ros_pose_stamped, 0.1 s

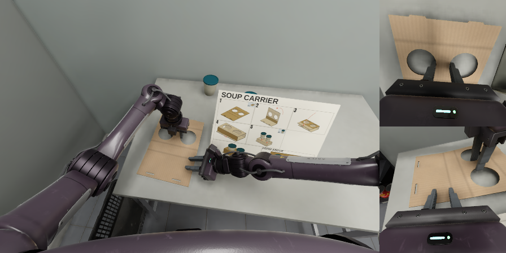R 423 -19 857, 31 78 -55, 93 -36 0, 30. L 566 35 861, 10 -3 -99, -29 -96 0, 34. Base. Camera 128 -5 1510, 59 -2 -80, -4 -100 0
right_pose: {position: {x: 0.4230, y: -0.0190, z: 0.8574}, orientation: {x: -0.726, y: -0.496, z: -0.394, w: 0.268}}
right_gripper: {position: 0.0300}
left_pose: {position: {x: 0.5655, y: 0.0353, z: 0.8605}, orientation: {x: 0.988, y: -0.144, z: 0.053, w: 0.007}}
left_gripper: {position: 0.0344}
base: {forward: 0.0000, left: 0.0000, turn_left: 0.000}

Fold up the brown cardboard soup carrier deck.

right_pose: {position: {x: 0.4202, y: -0.0218, z: 0.8462}, orientation: {x: -0.733, y: -0.500, z: -0.382, w: 0.261}}
left_pose: {position: {x: 0.5622, y: 0.0381, z: 0.8763}, orientation: {x: 0.982, y: -0.139, z: 0.123, w: 0.017}}
left_gripper: {position: 0.0306}
base: {forward: 0.0000, left: -0.0001, turn_left: 0.000}
